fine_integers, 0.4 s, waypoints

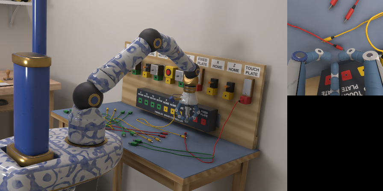R 627 -3 78, 4 4 -100, 75 65 5, 17, tips 0 -16 132, 15 7 132, -15 8 132. Base. Camera -678 -1105 582, 66 72 -23, 75 -66 7
62675,-287,7840,12962,28388,795,1722,0,-1632,13249,1460,744,13232,-1523,780,13226,0,0,0

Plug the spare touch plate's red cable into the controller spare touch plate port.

62730,-1271,7312,8453,30289,104,1825,0,-1593,13221,1520,769,13235,-1472,823,13296,11,-7,2
